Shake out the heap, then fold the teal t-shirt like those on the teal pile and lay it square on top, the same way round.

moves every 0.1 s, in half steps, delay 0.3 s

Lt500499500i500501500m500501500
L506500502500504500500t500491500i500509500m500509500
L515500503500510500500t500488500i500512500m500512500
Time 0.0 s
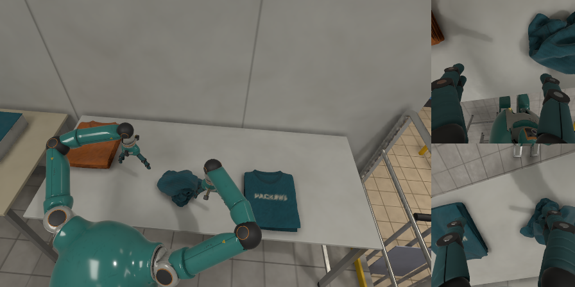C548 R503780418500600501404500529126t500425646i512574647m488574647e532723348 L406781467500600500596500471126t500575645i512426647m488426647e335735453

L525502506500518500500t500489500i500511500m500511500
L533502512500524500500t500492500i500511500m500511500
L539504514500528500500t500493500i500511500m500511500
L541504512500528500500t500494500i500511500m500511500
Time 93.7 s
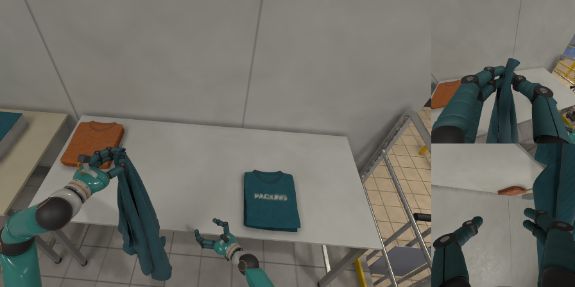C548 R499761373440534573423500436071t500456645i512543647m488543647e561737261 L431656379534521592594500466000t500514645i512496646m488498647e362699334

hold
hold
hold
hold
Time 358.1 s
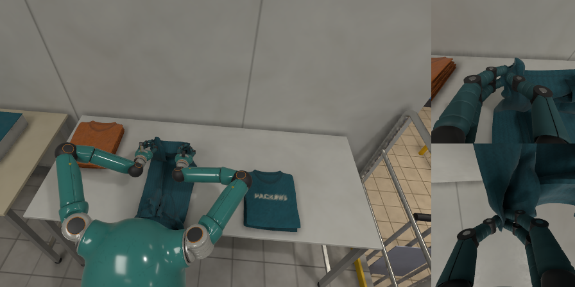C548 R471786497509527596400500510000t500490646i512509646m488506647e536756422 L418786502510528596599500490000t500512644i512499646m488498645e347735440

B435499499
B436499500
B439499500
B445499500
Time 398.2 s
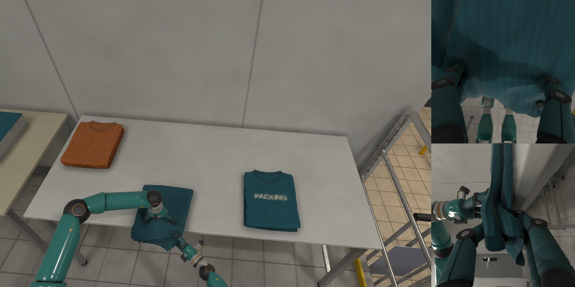C548 R462827395433498574501600504003t500488646i512509647m488508648e543823290 L440824411500600505600500490126t500575645i512426647m488426647e377740377

Li500501500
hold
Lm500500499
hold
Lm500500499
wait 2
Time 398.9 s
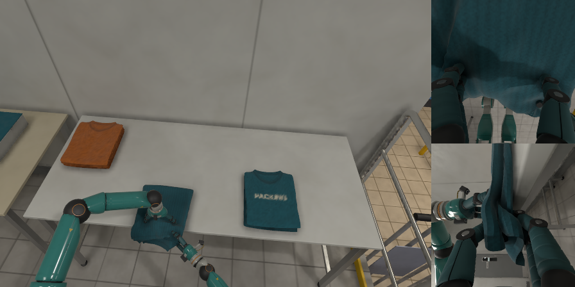C548 R462827395433498574501600504003t500488646i512509647m488508648e543823290 L440824411500600505600500490126t500574646i512426647m488426647e378740377

L496488499t500496500i500505500m500505500
L493472500501500498500t500489500i500512500m500513500
L488456496501498496500t500489500i500512500m500512500
L484448495501498496500t500490500i500511500m500511500
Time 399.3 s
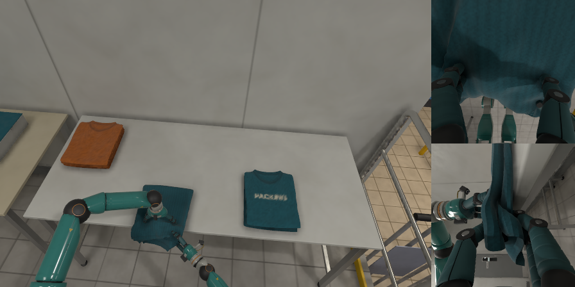C548 R462827395433498574501600504003t500488646i512508647m488508648e543823290 L439824411500600505600500490126t500573646i512427647m488427647e377740377

L478454494503498492500t500493500i500504500m500505500
L473466493504496488500t500494500i500504500m500505500
L467474491503494482500t500498501i500504501m500504501
L461478486504492478500t500487502i500516501m500515501
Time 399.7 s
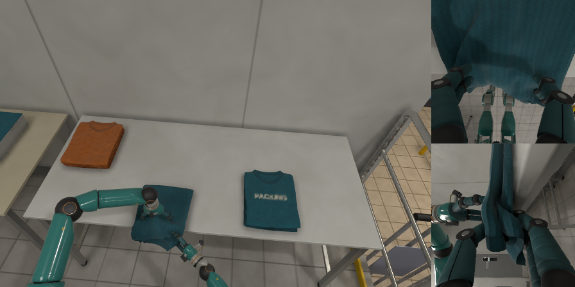C548 R462827395433498574501600504003t500488646i512508647m488508648e543823290 L436814410504600507600496492102t500560646i512441647m488441647e370733376

L455480480506492475500t500499499i500502500m500501500
L452482478506492475500t500496499i500503500m500504500e405482471
L449486478504490474500t500505498i500494499m500494499
L448488477504490474500
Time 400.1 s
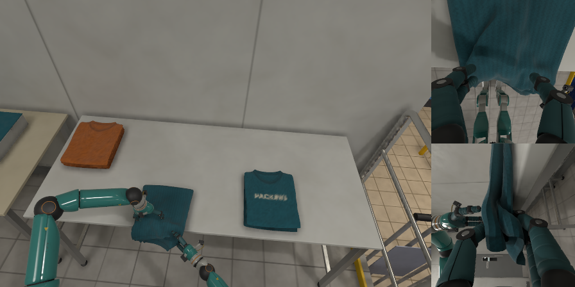C548 R462827395433498574501600504003t500488646i512508647m488508648e543823290 L428809407520597511598481496084t500551648i512451648m488451648e352729372

L448492477506492475500
L450494476506492475500
L454496479506492475500
L457500481506492475500
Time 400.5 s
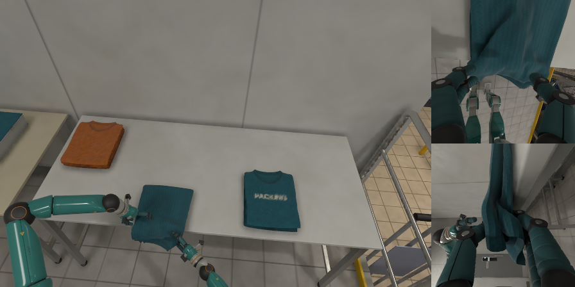C548 R462827395433498574501600504003t500488646i512508647m488508648e543823290 L417806402538591518592462502093t500556646i512445647m488446647e331729364

L460502481506492475500
L462506480506492475500
L464508481506490475500
L464510481504490474500
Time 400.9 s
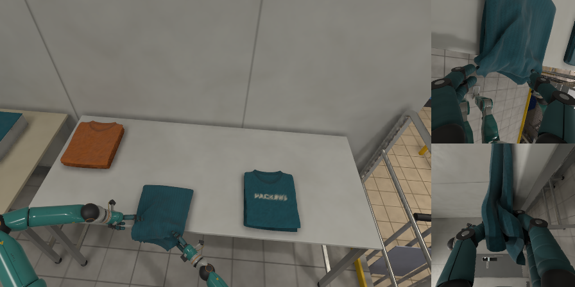C548 R462827395433498574501600504003t500488646i512508647m488508648e543823290 L409805398551582524584446505094t500556646i512445647m488445647e317732356

L464512481504492474500
L465514480506492475500
L469516482506492475500
L472516484505492476500
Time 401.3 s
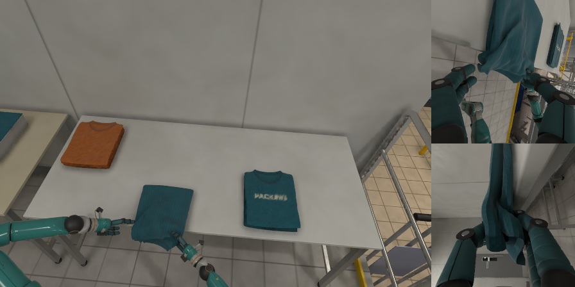C548 R462827395433498574501600504003t500488646i512508647m488508648e543823290 L401807394564569532571430508094t500556646i512445647m488445647e304738344

L480512490503494482500
L491508496503496490500
R500500500 L495506496502498494500
L495506496502498494500
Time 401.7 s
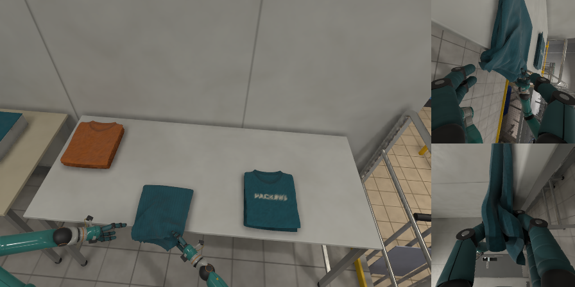C548 R462827395433498574501600504003t500488646i512508647m488508648e543823290 L395810390573556539557418508094t500556646i512445647m488445647e296743334

L497504498502498494500
L497506498500498493500
L494506498501498491500
L492506497503496492500
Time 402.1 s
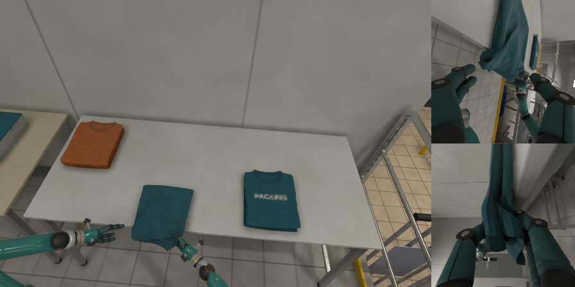C548 R462827395433498574501600504003t500488646i512508647m488508648e543823290 L393811390576551541552415508094t500556646i512445647m488445647e294746331

Re500500500 L495506496502496494500e487530483
L499506494502498494500
L493512500501496491500
L490520500500494490500
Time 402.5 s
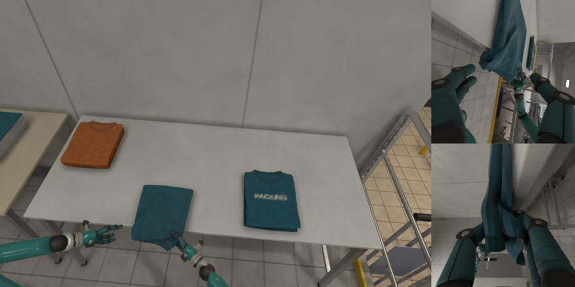C548 R462827395433498574500600503003t500488646i512508647m488508648e544823290 L393811389578547542548413507094t500556646i512445647m488445647e292750328

L490506500503494490500
L493506500503496492500
L493506500503498492500
L493510503504496488500
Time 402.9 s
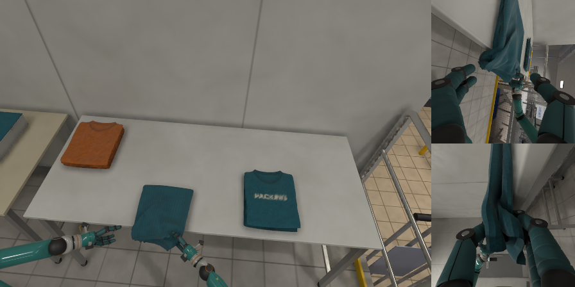C548 R462827395433498574501600504003t500488646i512508647m488508648e543823290 L392813389579541545543410507094t500556646i512445647m488445647e289758324

L489520505504492481500
L488528503506490475500
L488534506507490473500
L491538506507490473500
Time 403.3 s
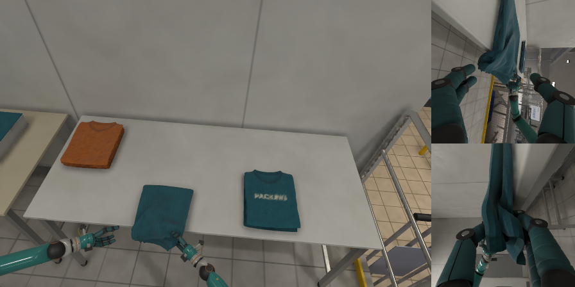C548 R462827395433498574501600504003t500488646i512508647m488508648e543823290 L390816389581533548534406506094t500556646i512445647m488445647e287770318

L494540505506490475500
L496538505506490475500
L500534507506490475500
L503528510511494481500
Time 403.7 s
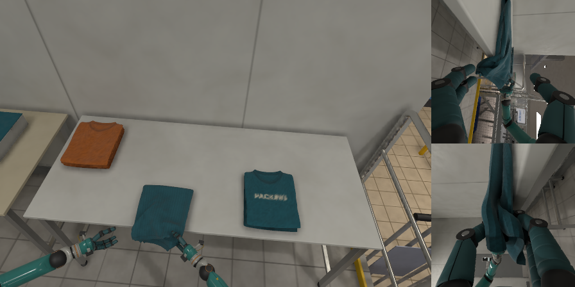C548 R462827395433498574501600504003t500488646i512508647m488508648e543823290 L388823390582513555514401503094t500556646i512445647m488445647e289792309

L506524512520496490500e526548502
L511520515526498494500e524536518
L515516521527500497500e526534526
L516512522524500498500e524530528
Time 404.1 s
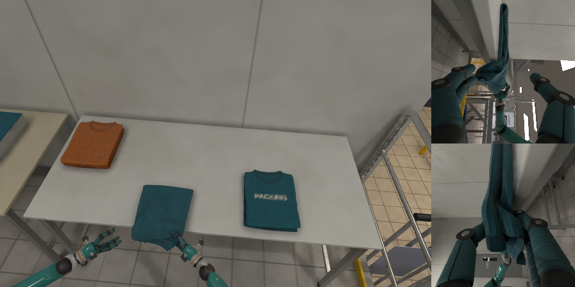C548 R462827395433498574501600504003t500488646i512508647m488508648e543823290 L388829392581498559500400496094t500556646i512445647m488445647e294804304

L516510519518500499500e521524525
L511504513511500498500e513512517
hold
hold
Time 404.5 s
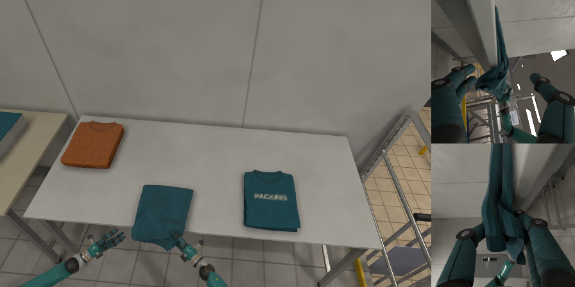C548 R462827395433498574501600504003t500488646i512508647m488508648e543823290 L392832397580484558497403476094t500556646i512445647m488445647e300813310

hold
L502500501502500501500
L504500505504500501500
L505500506504500501500e503500512
L507498507506500499500e504498515
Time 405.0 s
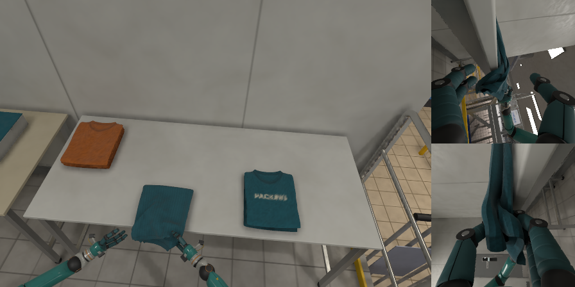C548 R462827395433498574501600504003t500488646i512508647m488508648e543823290 L392832397580482557497404474094t500556646i512445647m488445647e301814312

L506498509506500499500e505502514
L507500510506500499500e507504515
L507500507507500500500e507504515
L506496509507500500500e507502515
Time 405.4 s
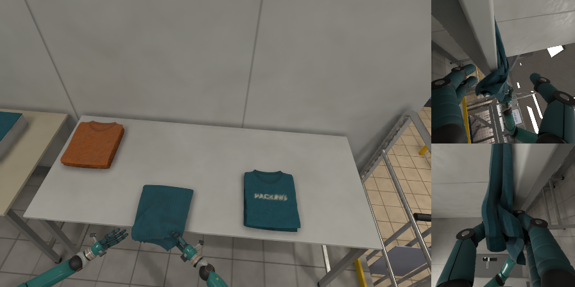C548 R462827395433498574501600504003t500488646i512508647m488508648e543823290 L394832399580480556497405470094t500556646i512445647m488445647e302814314

L506498509506500499500e508502513
L509498509506500499500e507502515
L509500509507500500500e507502515
L509500509507500500500e508502513
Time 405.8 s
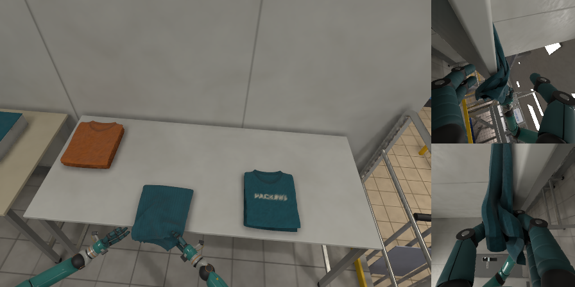C548 R462827395433498574501600504003t500488646i512508647m488508648e543823290 L395831401580477555497406466094t500556646i512445647m488445647e303815317

L506496509506500499500e507502515
L504500508504500501500e505500514
L505500506504500501500e503498512
Le503498507
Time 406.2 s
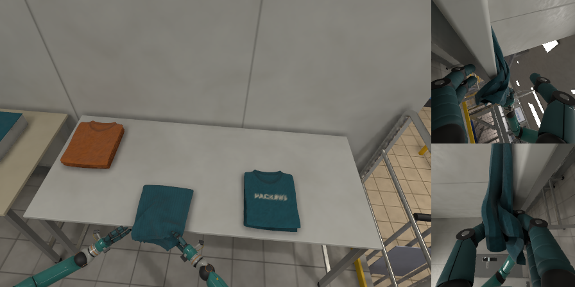C548 R462827395433498574501600504003t500488646i512508647m488508648e543823290 L397831403580474554496408460094t500556646i512445647m488445647e305815321

hold
hold
hold
hold
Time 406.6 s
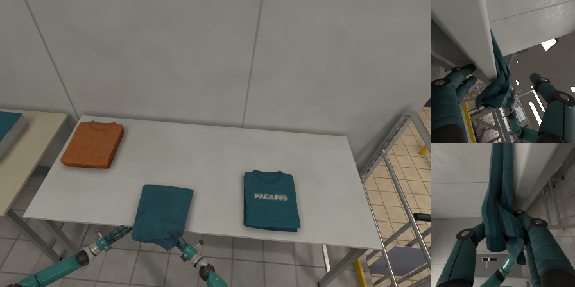C548 R462827395433498574501600504003t500488646i512508647m488508648e543823290 L398831404580472553496409458094t500556646i512445647m488445647e306815322

L504500501
L512500501e504500508
L519500501e506500512
L522498501e508502513
L523500499e510508510
L523500499i500498500e511512505
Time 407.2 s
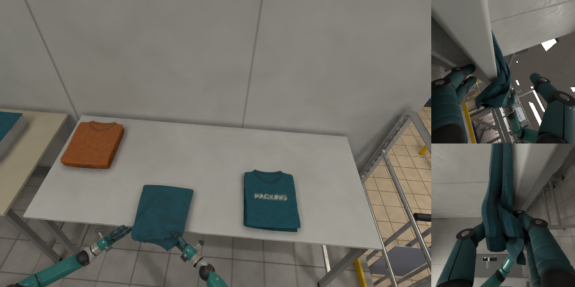C548 R462827395433498574501600504003t500488646i512508647m488508648e543823290 L399831404580473553497409458094t500556646i512445647m488445647e307815324

L522500501501500498500e512512504
L520498500
L520498500i500497500
L520500500
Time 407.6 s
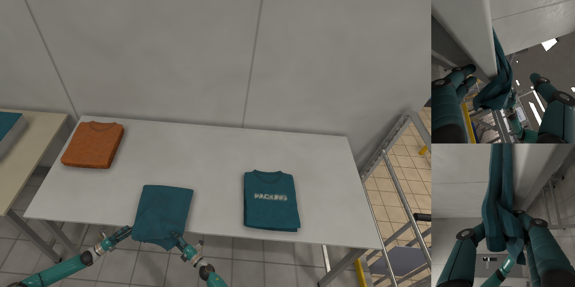C548 R462827395433498574501600504003t500488646i512508647m488508648e543823290 L404831403580473553497409459094t500556646i512446647m488445647e309817325

L517500500
L516500499i500497499
L514500501
L513502499i500497499
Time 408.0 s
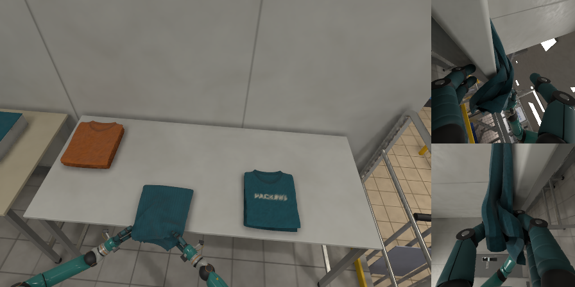C548 R462827395433498574501600504003t500488646i512508647m488508648e543823290 L408831403580472553496409458094t500556646i512445647m488445647e311819325

L513502499
L511500498
L508500499i500498500
L508500499
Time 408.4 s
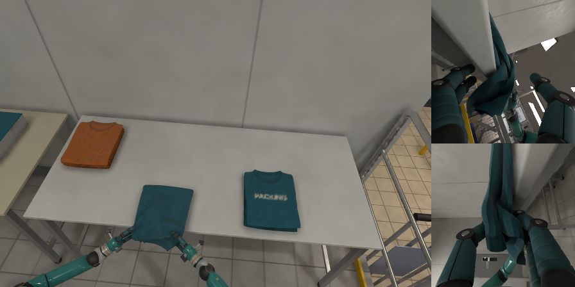C548 R462827395433498574501600504003t500488646i512508647m488508648e543823290 L411831403580472553496409458094t500556646i512444646m488445647e312820325

L506500499i500500501
L503500500496500499500
L503498500490500500500
L502498497487500501500i500501500
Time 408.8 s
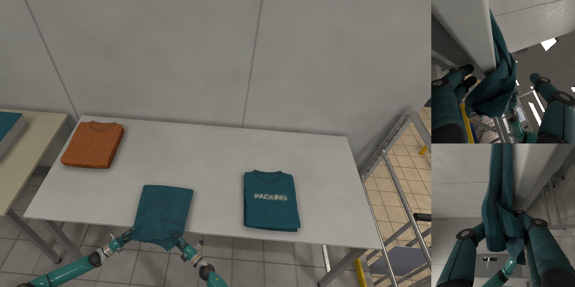C548 R462827395433498574501600504003t500488646i512508647m488508648e543823290 L413831402580472553496409458095t500556646i512442646m488445647e314822325

L501496496486500502500i500502500
L501496496484500501500
L501496496484500501500
L501496496486500502500
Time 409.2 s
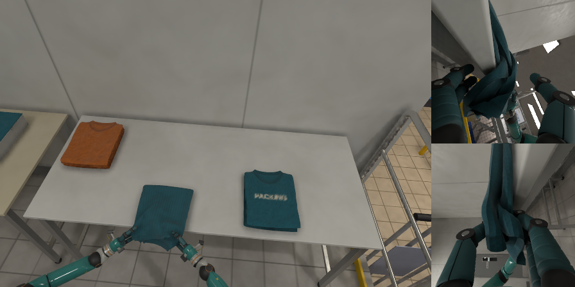C548 R462827395433498574501600504003t500488646i512508647m488508648e543823290 L414831402580475555496407464095t500556646i512443647m488445647e313822324

L501494496486500502500
L499494494484500501500
L499494494484500501500
L499494494484500501500
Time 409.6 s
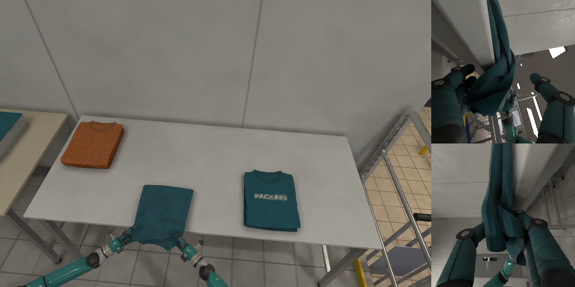C548 R462827395433498574501600504003t500488646i512508647m488508648e543823290 L414830401580484558498403476094t500556646i512444647m488445647e311821322

L499492494484500501500
L497494493486500502500
L497494493489500502500
L499496494492500501500
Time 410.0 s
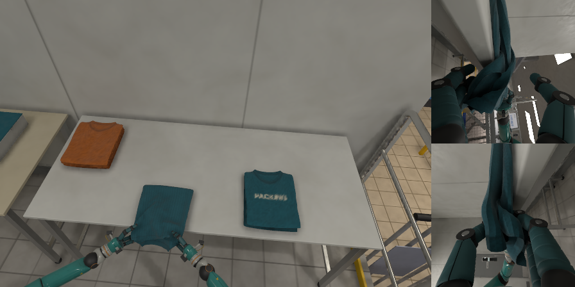C548 R462827395433498574501600504003t500488646i512508647m488508648e543823290 L414829400580491559499401487094t500556646i512444647m488445647e310821319

L500498497494500501500
hold
L500500500
hold
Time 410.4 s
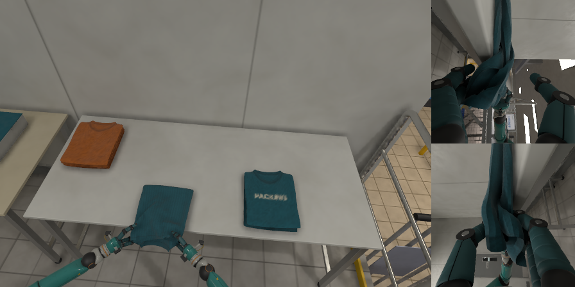C548 R462827395433498574501600504003t500488646i512508647m488508648e543823290 L413828398580498560500400496094t500556646i512444647m488445647e310823315

hold
Lt500496500i500504500m500504500
Lt500489500i500512500m500512500
Lt500489500i500512500m500512500
Lt500491500i500512500m500512500
Lt500495500i500512500m500512500
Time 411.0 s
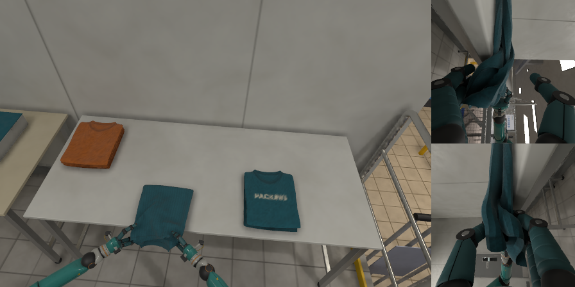C548 R462827395433498574501600504003t500488646i512508647m488508648e543823290 L413828398580498560500400497091t500554646i512446647m488447647e310823315

Lt500496500i500512500m500512500
Lt500495500i500512500m500512500
Lt500492500i500511500m500511500
Lt500488500i500505500m500505500
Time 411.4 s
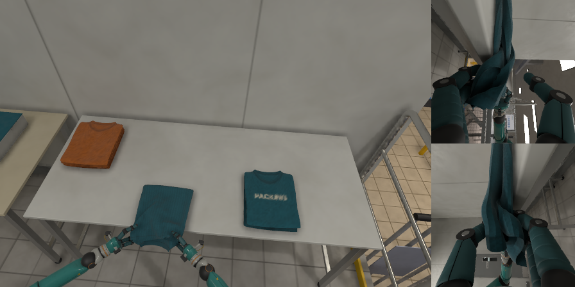C548 R462827395433498574501600504003t500488646i512508647m488508648e543823290 L413828398580498560500400497068t500544646i512459647m488460647e310822315

Lt500488500i500505500m500505500
Lt500497499i500503499
Lt500489497i500513497m500513497
Lt500496499i500502499m500502499
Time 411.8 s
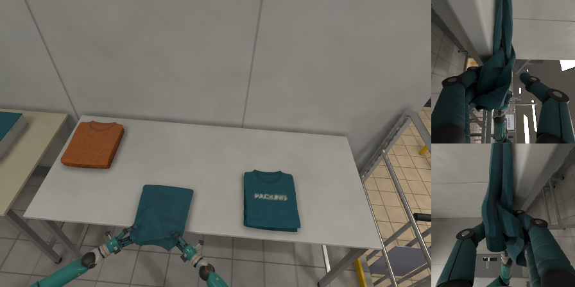C548 R462827395433498574501600504003t500488646i512508647m488508648e543823290 L413828398580498560500400497047t500536646i512472647m488472647e310822315

Lt500487497i500508498m500508498
Lt500501502i500495502m500495502
hold
Lt500505502m500495501
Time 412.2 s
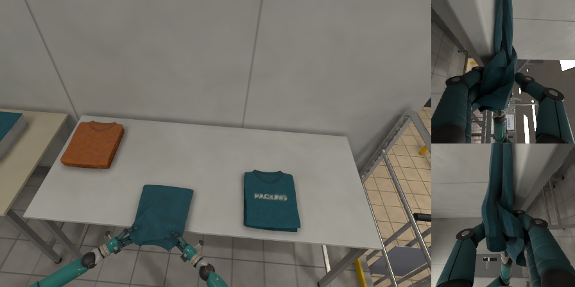C548 R462827395433498574501600504003t500488646i512508647m488508648e543823290 L413828398580498560500400497029t500525644i512479645m488479645e310822315

hold
Li500499500
hold
hold
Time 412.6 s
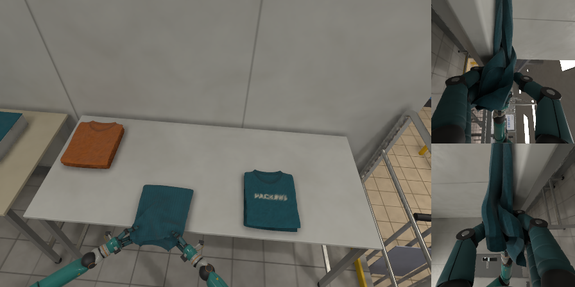C548 R462827395433498574501600504003t500488646i512508647m488508648e543823290 L413828398580498560500400497033t500526646i512475647m488475647e310822315

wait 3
L504500501t500495500i500506500m500505500
L507498500
L509498501t500495500
L508500499t500495500i500506500m500505500
L506500499t500495500i500506500m500505500
Lt500495500i500506500m500505500
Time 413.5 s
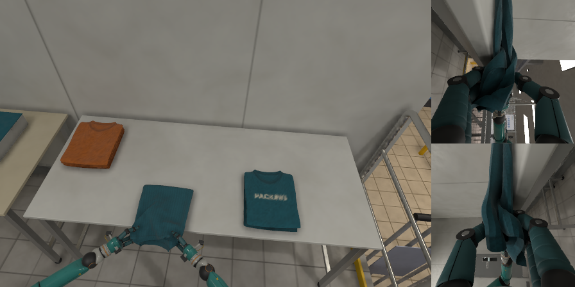C548 R462827395433498574501600504003t500488646i512508647m488508648e543823290 L415828398580498560500400497025t500522645i512480647m488479646e311824315

Lt500495500i500506500m500505500
Lt500495500i500506500m500505500
Lt500495500i500506500m500505500
Lt500495500i500506499m500505500
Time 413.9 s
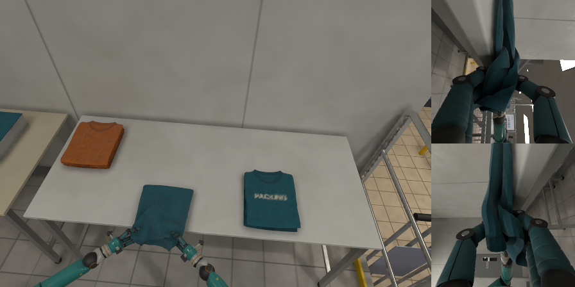C548 R462827395433498574501600504003t500488646i512508647m488508648e543823290 L415828398580498560500400497014t500516645i512486647m488484647e312825315

Lt500495500i500507499m500505500
Lt500494500i500507499m500506500
Lt500496499i500507499m500506499
Lt500498499i500506499m500507499
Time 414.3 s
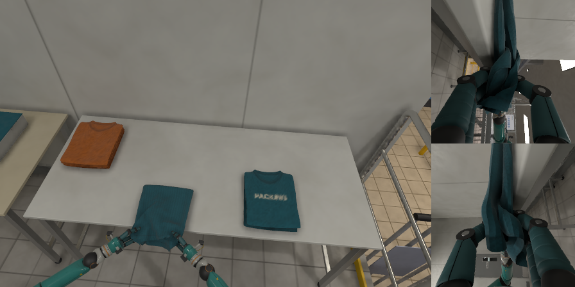C548 R462827395433498574501600504003t500488646i512508647m488508648e543823290 L415828398580498560500400497006t500512646i512490648m488488647e312825315

Li500504498m500508499
hold
Lm500508499
Lt500490496i500509497m500507497
